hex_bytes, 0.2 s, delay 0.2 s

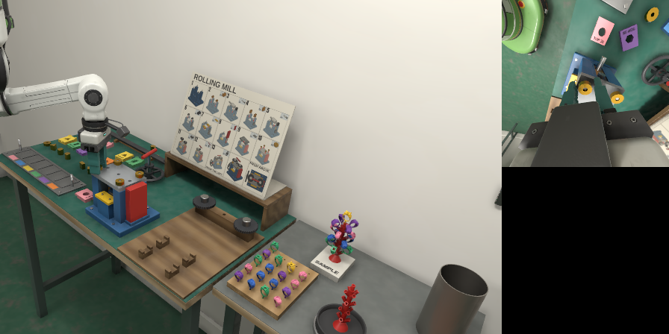R -383 584 1031, 0 100 0, 8 0 100, 34. Base. Camera 741, 6 46 89, 99 -12 0

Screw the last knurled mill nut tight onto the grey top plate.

800800800800800800FFF800800800
